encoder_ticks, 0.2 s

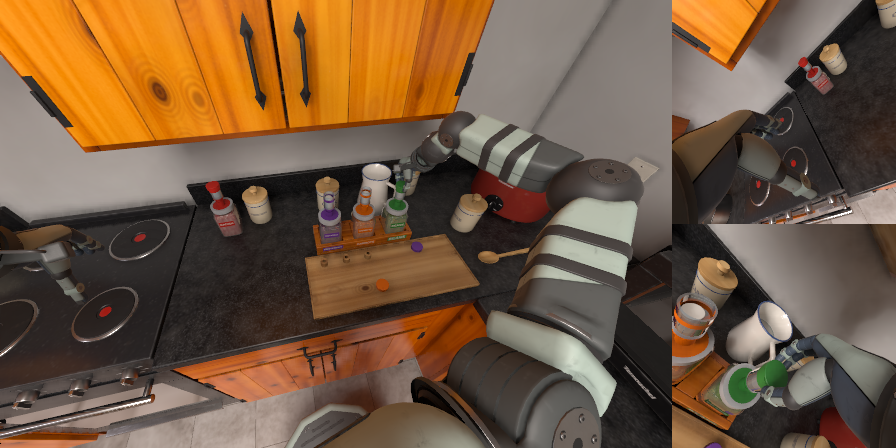R joints 133 62 45 83 56 3 -52, 563 -472 226, 1 0 -100, 94 -33 1, 33, tips 13 15 104, 20 61 105, 5 61 105, -8 35 47. L joints 170 35 31 119 48 -16 -18, 471 230 351, 0 0 -100, -100 0 0, 81, tips 13 10 103, 18 -89 104, 3 -89 105, -11 -90 102. Torso joints 825. Base. Camera 126 -36 668, 62 -29 -73, -43 -90 0
3565,2748,2561,2988,2691,2077,1455,33,13,15,104,20,61,105,5,61,105,-8,35,47,3980,2447,2395,3399,2590,1864,1838,81,13,10,103,18,-89,104,3,-89,105,-11,-90,102,825,0,0,2048

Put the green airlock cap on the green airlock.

3565,2748,2561,2988,2690,2077,1455,20,13,16,104,20,61,105,5,61,105,-8,36,47,3980,2447,2395,3399,2590,1864,1838,81,13,10,103,18,-89,104,3,-89,105,-11,-90,102,825,0,0,2048
